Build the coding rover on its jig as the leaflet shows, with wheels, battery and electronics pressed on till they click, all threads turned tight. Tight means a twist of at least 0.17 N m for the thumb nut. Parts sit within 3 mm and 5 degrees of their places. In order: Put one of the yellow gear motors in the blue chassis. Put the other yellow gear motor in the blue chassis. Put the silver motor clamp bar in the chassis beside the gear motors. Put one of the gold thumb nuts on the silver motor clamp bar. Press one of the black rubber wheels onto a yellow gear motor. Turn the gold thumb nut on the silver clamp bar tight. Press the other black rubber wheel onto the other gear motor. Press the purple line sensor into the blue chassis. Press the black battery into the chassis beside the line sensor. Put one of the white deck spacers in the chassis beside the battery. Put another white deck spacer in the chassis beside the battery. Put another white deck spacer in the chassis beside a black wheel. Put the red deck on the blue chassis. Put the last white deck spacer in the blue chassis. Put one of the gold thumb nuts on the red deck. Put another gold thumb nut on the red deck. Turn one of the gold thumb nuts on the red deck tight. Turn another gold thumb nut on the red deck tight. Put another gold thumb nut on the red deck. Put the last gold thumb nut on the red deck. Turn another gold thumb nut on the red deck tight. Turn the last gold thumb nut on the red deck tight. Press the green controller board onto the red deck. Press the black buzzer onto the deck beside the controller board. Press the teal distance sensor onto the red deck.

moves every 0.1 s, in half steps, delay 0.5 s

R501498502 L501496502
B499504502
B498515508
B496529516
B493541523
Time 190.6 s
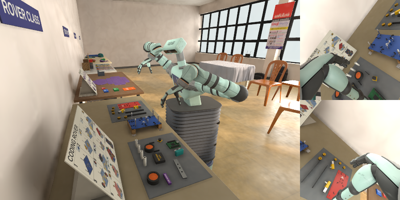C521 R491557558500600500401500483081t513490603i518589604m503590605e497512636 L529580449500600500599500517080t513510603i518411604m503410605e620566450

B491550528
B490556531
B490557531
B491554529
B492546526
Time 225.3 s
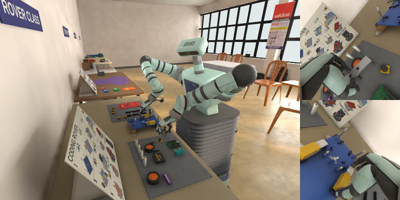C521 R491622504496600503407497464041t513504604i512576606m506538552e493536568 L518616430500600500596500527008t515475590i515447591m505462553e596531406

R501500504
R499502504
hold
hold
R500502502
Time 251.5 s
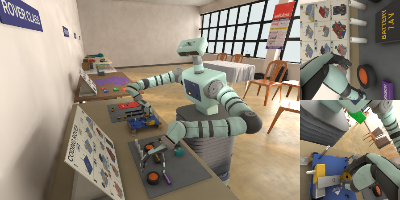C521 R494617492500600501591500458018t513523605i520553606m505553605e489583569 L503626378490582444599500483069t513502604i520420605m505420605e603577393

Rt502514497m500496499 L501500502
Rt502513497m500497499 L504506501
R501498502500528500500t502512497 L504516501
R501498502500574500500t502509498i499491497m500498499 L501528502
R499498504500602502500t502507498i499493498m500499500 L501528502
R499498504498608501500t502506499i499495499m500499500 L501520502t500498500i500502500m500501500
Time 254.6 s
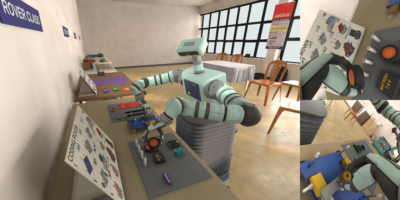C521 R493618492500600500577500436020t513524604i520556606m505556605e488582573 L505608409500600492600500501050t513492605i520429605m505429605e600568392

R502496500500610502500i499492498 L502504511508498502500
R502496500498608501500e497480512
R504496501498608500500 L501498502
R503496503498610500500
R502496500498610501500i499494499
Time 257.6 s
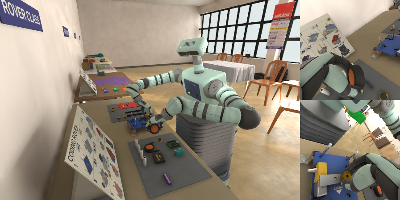C521 R494618492500600500591500458019t513524604i520556605m506555605e488581569 L506609434495594534599500515050t513492605i520429605m505429605e600572393

R502496500498610500500t502511497m499495498e500482535
R504496501498608500500t502512497i499493498
R504498501498608500500
R502498500500608500500m500495499
R502496500500610500500
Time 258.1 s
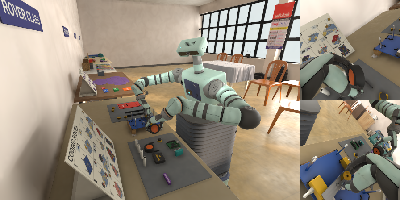C521 R494618492500600501534501406018t512525604i520556605m506555604e488579586 L506609434495594534599500515050t513492605i520429605m505429605e600572393

R502496500500610502500t501506499i500497500m500498500
R501496502501608502500t500500499i500501500m500500499
R500496502501550502500t500499500m500501500
R501494502501462502500t500499500i500502500m500502500
R501496504502408500500t501499500i500503500m500503500
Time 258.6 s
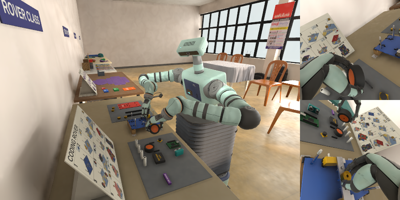C521 R494618492501600500436501423017t511525604i520555605m505555604e487573580 L506609434495594534599500515050t513492605i520429605m505429605e600572393

R501498506500392500500
R501498504500390500500
R502496500500390500500t500499500
R500496500498390500500t500499500m500499500
R500498502499392498500t501499501m501501501
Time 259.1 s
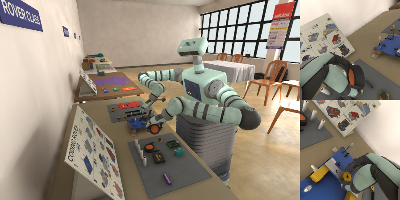C521 R494618492500600500415500447022t511523604i520557605m505556605e487572577 L506609434495594534599500515050t513492605i520429605m505429605e600572393

R500496502499392498500t501501500i500499500e501526469
R502496500498392500500t502506499i500497500m500499500
R502498500500392500500t502511498i499494499m500495499
R502498500500392500500t500501500i500498500m500497500
R504498501498448500500m500499500
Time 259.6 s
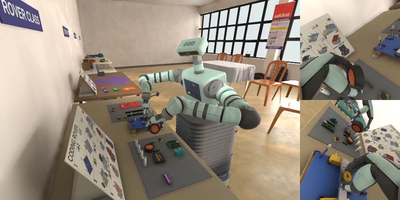C521 R494618492499600501504501400024t511522604i520559605m505558605e488578587 L506609434495594534599500515050t513492605i520429605m505429605e600572393

R504498501500538500500t498504499i500498499m500498499
R501498502501592502500t500511497i499495499m500496498
R501496504500608502500t501513496m500495498
R501496502500610500500i499494499
R501496502500608500500t502511497i499493498m500494498e500478533
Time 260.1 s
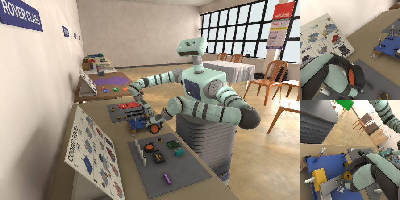C521 R494618492501600500585499447020t514524604i520556605m505557605e488581573 L506609434495594534599500515050t513492605i520429605m505429605e600572393

R501496502498608500500
R502496500498608500500
R502496500500608500500
R502496500500610502500
R502496500500610502500t501505499i500497499m500497499
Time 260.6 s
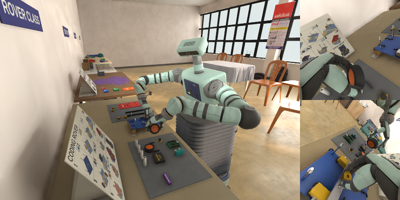C521 R494618492500600501513501401018t513526604i520555605m506557605e488577588 L506609434495594534599500515050t513492605i520429605m505429605e600572393

R501496502500608500500t499500500i500501500m500501500
R500494502501552502500t500499500
R501494502501462502500t500498500i500502500m500502500
R501494504500408500500i500502500m500502500
R499496506500392500500
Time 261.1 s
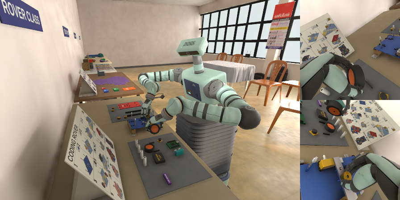C521 R494618492501600500421501439018t513525604i520555605m506556605e487569574 L506609434495594534599500515050t513492605i520429605m505429605e600572393

R499498504500390500500t500499500
R501498502500390500500t500499500m500499500
R500496500498390500500
R500496500498390500500m500500501 L502496500
R500496502498390500500t501501500m499500500
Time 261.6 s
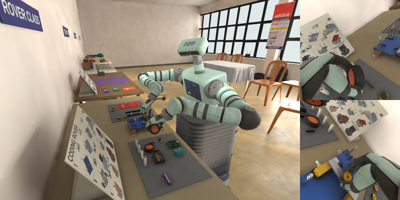C521 R494618492501600500428501431023t512523604i520557605m506559605e487573581 L506609434495594534599500515050t513492605i520429605m505429605e600572393

R500496502499390498500t501506499i499498499m499498499e501528447
R502498500499392498500t501510498i499495499m500496498
R502498500500392500500t500503500i500496500m500496500
R502498500500448500500t499498501i500503501m500501501
R504498501500538500500t499503499i500501500m500499500
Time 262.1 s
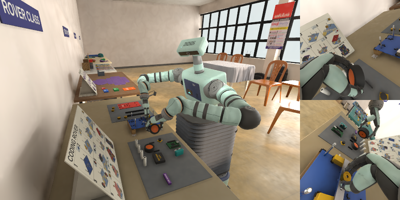C521 R494618492499600501524501403024t512522604i520558605m506559605e488578585 L506609434495594534599500515050t513492605i520429605m505429605e600572393

R501498502501594502500t499510497i499498499m500497499
R501498504500608502500t501513496i499495499m500495498
R501496502500608500500
R502496500498608500500t502511497i500495499m500494498
R502496500498608501500
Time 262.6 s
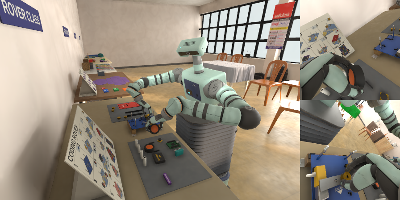C521 R494618492501600500581500442021t514523605i520556605m505557605e488580576 L506609434495594534599500515050t513492605i520429605m505429605e600572393

R503496503500608500500i499495499e496486481
R502496500500610500500
R500496500500610502500i499495499
R500496500500610502500t501505499i500498499m500497499
R502496500500608500500t500501500i501500500m500501500
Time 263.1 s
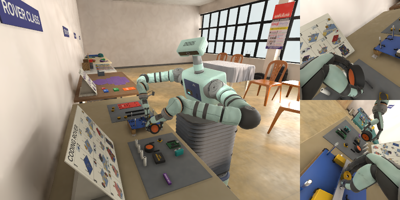C521 R494618492500600501493501400018t513526604i520556605m505556605e487573588 L506609434495594534599500515050t513492605i520429605m505429605e600572393

R500496502501580502500t500499500i500501500
R500494502501536502500t500499500i500502500m500502500
Rt501499500i500502500m500502500
Ri500502500
Rt501500499i500501500m500499500
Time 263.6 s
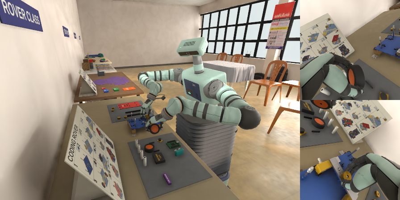C521 R494618492501600500410501456019t512525604i520556605m505556605e487565569 L506609434495594534599500515050t513492605i520429605m505429605e600572393

R501498502500472500500m500499500
R503496503500426500500
R503496505500398500500t500501500
R501496504500392500500t500499500
R500498502500390500500t500498501m500501500
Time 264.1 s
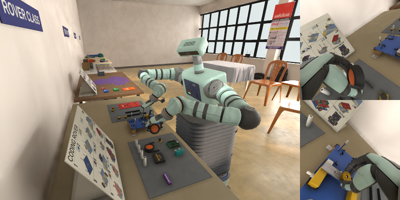C521 R494618492500600500402500481024t512522604i520558605m506559605e488562564 L506609434495594534599500515050t513492605i520429605m505429605e600572393

R500498502498390500500
R501496502498392500500
R500496502498392500500i500501500
R500496500499392498500t500502500
R502496500499390498500t501506499i499498500m500498500
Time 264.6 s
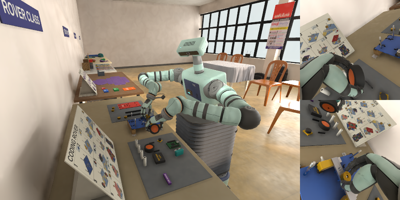C521 R494618492500600501444501417023t513523604i520558605m505558605e487573584 L506609434495594534599500515050t513492605i520429605m505429605e600572393

R502498500498390500500t500504500i500496500m500496500
R502498500498392500500t500501500 Lt502486499
R504498501500448500500t499498500i500496500m500496500
R504498501502538500500t500503499i499500500m500499500
R501498504501594502500t501509498i499499499m500499499
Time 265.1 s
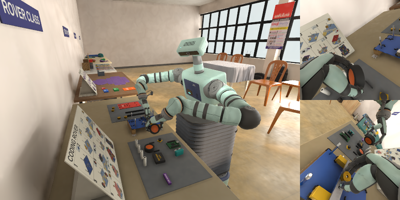C521 R494618492500600501544501410025t513522604i520559605m506559605e487578582 L506609434495594534599500515050t513492605i520429605m505429605e600572393

R501498506500608502500t501512497i499498499m500498499
R503496505498610500500t502510498i500496499m500496499
R504496501498610500500t503509498i499494499m500495498e500474533
R504496501498608500500t503509498i499493499m499494498
R504496501498608501500t503511497i499493498m499494498
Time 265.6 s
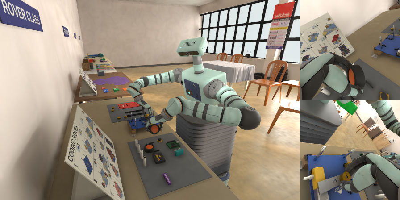C521 R494618492500600501569501428020t512523604i520556605m505555605e487578580 L506609434495594534599500515050t514492605i520429605m505430605e600572393

R504496501500610502500t503512497i499493498
R502496500500610502500t502511497
R502496500498610501500t501505498i500497499m500498499
R502496500500610502500t499500500i500501500m500501500
R500494500500552502500t500499500m500502500 Lt500486498m501506499
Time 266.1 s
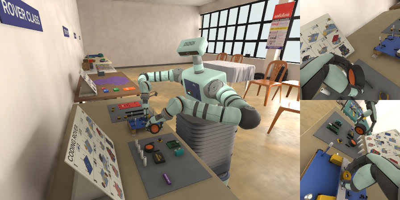C521 R494618492501600501473501404018t512525604i520556605m505555605e487571586 L506609434495594534599500515050t514492605i520429605m505430605e600572393

R502492500500462502500t500499500i500502500m500502500
R501494504500408500500t501499500i500503500m500503500
R501496506498394501500
R501496502498392501500
R502496500498390500500
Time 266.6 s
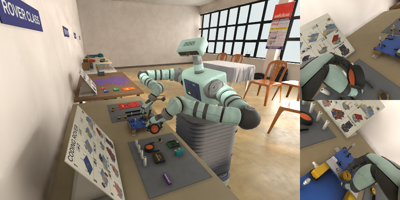C521 R494618492501600500405501469020t512524604i520556605m505555605e487563568 L506609434495594534599500515050t514492605i520429605m505430605e600572393

R500496500498390500500t500498500
R500496500498392500500t501499500i500501500
R500496500498392500500t501501500
R502496500498390500500t501506499i500498500m500498500
R502498500498390500500t501511498i500496499m500497499
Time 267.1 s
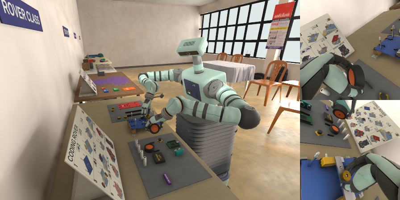C521 R494618492500600502463501407024t512522604i520559605m505558605e487573587 L506609434495594534599500515050t513492604i520429605m506430605e600572393

R504498501500392500500t500503500i500496500m501496500
R504498501500448500500t499497501i500497501m501501501
R504498501500538500500i500498501
R503498505501592502500t499500500i500501500m500501500
R501498506500606502500t500507498i500499499m500497499
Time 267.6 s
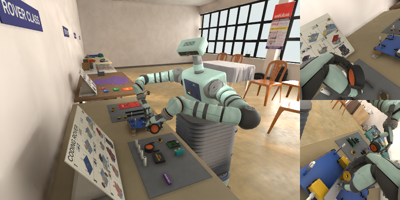C521 R494618492500600500561500421022t513524604i520559605m505558605e487578578 L506609434495594534599500515050t513492604i520429605m506430605e600572393

R501498502500608500500t501512497i499496499m499494498
R502496500500608500500t501514496i499494499m499493498e499470531
R502496500498608501500t501512497
R502496500498610501500i499494499m500493498
R502496500498610500500t501512496i499494498
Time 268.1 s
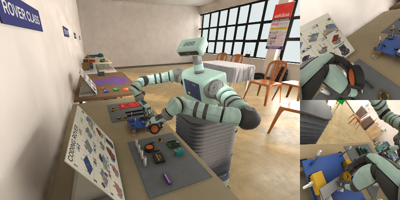C521 R494618492500600501553501415022t513523605i520557605m506558605e487576584 L506609434495594534599500515050t513492604i520429605m506430605e600572393

R500496500498610500500t501512497
R500496502500610500500t501506499i500498499m500497499
R500496502500608500500t500501500i500501500m500501500
R500494502500552502500t500499500i500502501
R501494502500462502500t500499500i500503501m500502500
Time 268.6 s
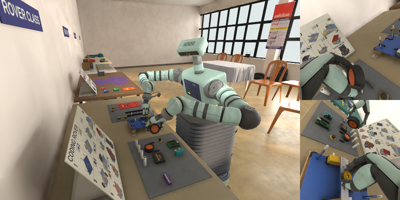C521 R494618492500600501453501412018t513526604i520555605m505556605e487569583 L506609434495594534599500515050t513492604i520429605m506430605e600572392

R501494504500408498500t501499499i500503500m499503500
R501496506500392498500t500499500
R501498502498390500500
R502496500498390500500t500498500m501500500
R500496500498390500500m501499500
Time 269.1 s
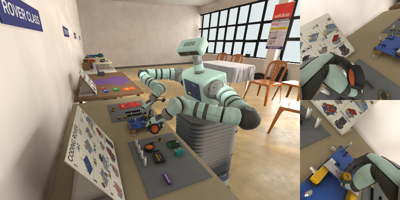C521 R494618491500600500407500463021t512523605i520556605m505557605e487564571 L506609434495594534599500515050t513492604i520429605m506430605e600572393

R500496500496390499500t500499500m501500500
R498496501497390497500t500503500i500499500m500499500
R500494500499392498500t501508498i500497499m500497499
R502496500498392500500t500504500i500496500m500495500
R502500500498392500500t500499500i500496500
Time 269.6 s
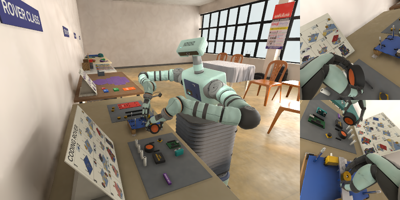C521 R494618492500600502483502402025t512522605i520559605m505559605e487572588 L506609434495594534599500515050t513492604i520429605m506430605e600572392

R504500501498420500500t500499500i500501500m500501500
R504498501500464500500t500505498i499499499m500500499
Rt501512497i499498499m500497498
Rt500510498m500497499
R501496502t500507499
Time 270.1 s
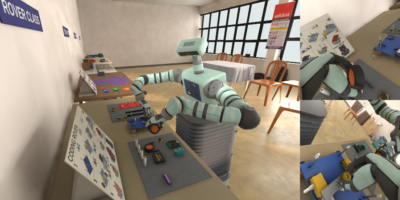C521 R494618492500600500577500436020t513524604i520557605m505556605e487577574 L506609434495594534599500515050t513492604i520429605m506430605e600572392

R501496502500530500500t501508498i500497500m500496499
R501498502500576500500t501507498i500498500m500497499
R501498502500602500500t501508498i500497500m500496499
R501498502500608500500t501509498i500497499m500495499
R501498502500608500500t501510498i499496499 Lt502486499m499506499
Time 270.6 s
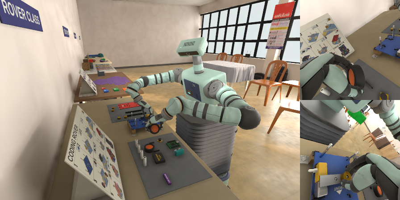C521 R494618492500600500591500458019t513525604i519556605m505556605e488577570 L506609434495594534599500515050t513492604i520429605m506430605e600572392

R501498502500608500500t501511497i499495499m499494498
R501498502498608500500t501512497i499495499
R501498502498608501500t501512496i499494498m499493497
R502496500500608502500m500493498
R500496500500610500500
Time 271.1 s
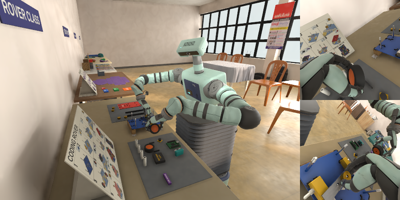C521 R494618492500600501533501406018t513525604i520556605m506556605e487573586 L506609434495594534599500515050t513492604i520429605m506430605e600572392

R500496500500610500500t501506499i500497500m500497499
R500496500501608502500t500501500i500501500m500501500
R500494502501552502500t500499500 Lt500486499
R501494502501464502500t500499500i500502500m500502500
R501494504500408500500t501498500i500503500m500502500
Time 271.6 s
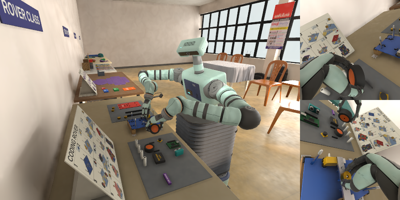C521 R494618492501600500436501423018t513526604i520555605m505556605e486565579 L506609434495594534599500515050t514492604i520429605m505430605e600572392

R499496506500392500500m500502500
R499496504500390500500
R502496500500390500500m500499500
R500496500498390500500m500499500
R498496501498390500500t499499500i500501500
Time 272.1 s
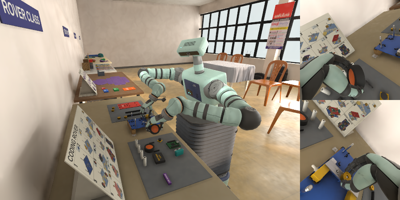C521 R494618491501600500415501447021t513524604i520557605m505558605e486564576 L506609434495594534599500515050t514492604i520429605m505430605e600572393

R498496500499392498500t499501500
R500496500499392498500t500506499i500498500m500498499
R502498500498390500500t501510498i500496500m500496499
R504500501498392500500t501513496i499494499m500494498
R504500501500448500500
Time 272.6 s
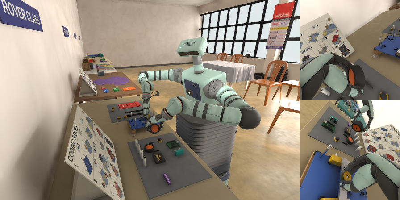C521 R494618492499600502504502400024t513522604i520559605m505558605e487571587 L506609434495594534599500515050t513492604i520429605m505430605e600572392

R504500501502538500500t500512496i500496499m500495498
R503498503502594500500m500496499 Lt499485499m501506499
R503498503500608502500
R502498500500608502500t500512497m500495499
R502498500498608500500
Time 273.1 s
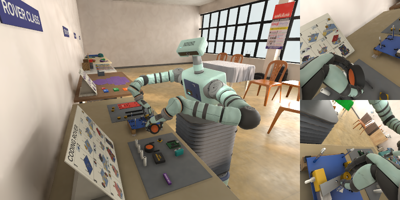C521 R494618492500600500585499447019t514525604i520556605m505556604e487576573 L506609434495594534599500515050t513492604i520429605m505430605e600572393

R502498500498608500500m500494498e501476506
R502498500500608500500
R500498500500610500500 Lt502485498
R500498500498610501500t502510497m499493498
R500498502500610502500t501505499i499498500m500497499
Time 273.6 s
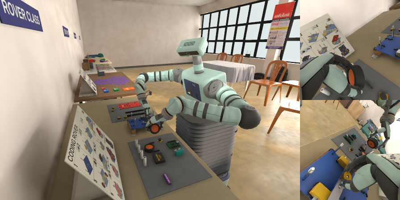C521 R494618492500600501514501401018t513526604i520555604m505557605e487568588 L506609434495594534599500515050t512492605i520430605m506430605e600572392

R498498501500610500500t499500500i499500500m500501500
R498496501500552502500t499499500i500501500
R500492502500462502500t500499500i500502500m500502500
R501494504500408498500t500499500m500502500
R501496506500392500500i500501500
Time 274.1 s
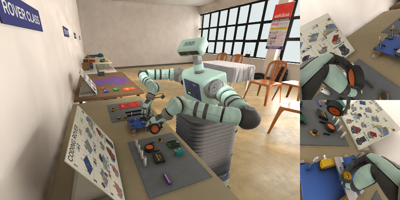C521 R495618492500600500421500438018t513526604i520556605m505557605e487562573 L506609434495594534599500515049t512492604i520430605m506430605e600572393

R501496504498390500500t499500499i500499500m500499500
R502496500499390498500m500499500 Lt502486499i499508499
R500494500498390500500
R498494500496390499500t501498501i500501501
R498496500497392497500t501500500i499500500
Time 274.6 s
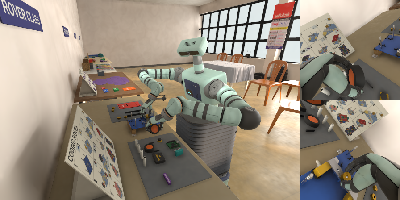C521 R494618492500600501428501431023t512523604i520558605m506559605e487566581 L506609434495594534599500515049t512492604i520430605m506430605e600572393

R500496502499392498500t501506499i499498499m500497499
R502498500498390500500t501512497i499494498m499494498
R504500501498392500500t501513497
R504500501498448500500t501511497i500495499
R502498500500538500500m500496499
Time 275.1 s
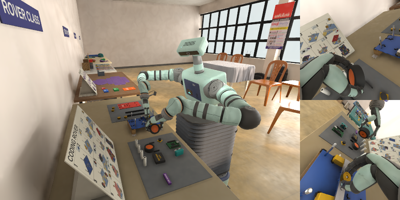C521 R494618492500600502524502403023t512522604i520558605m506559605e487572585 L506609434495594534599500515050t513492604i520430605m506430605e600572393

R501498502502594500500t500511497
R503500503500608500500m500498500
R501498502500608502500i499495499m500497499
R501498502500610502500
R502500500500608500500i499494499
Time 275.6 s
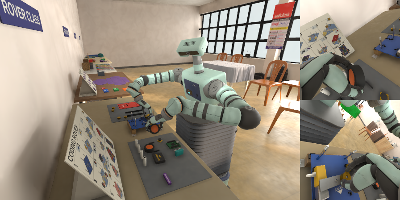C521 R494618492500600500582500442018t514525604i520555604m505555604e487576576 L506609434495594534599500515050t513492604i520430605m506430605e600572393

R502498500498608500500
R502498500498610501500
R502498500498610501500
R500498502500610500500t501505499i499497500m500498500
R500498502502608500500t500499500i500501500m500501500
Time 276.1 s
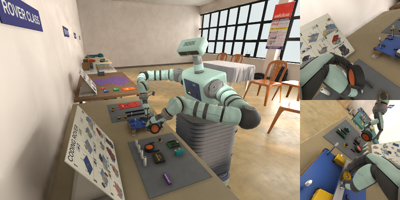C521 R494618492500600502493501400018t512526604i520556605m505556604e487566587 L506609434495594534599500515050t513492604i520430605m506430605e600572393

R500498502501580502500
R500498502501536502500t500499500i500502500m500502500
Ri500502500
R501496504i500501500
Rm500499500
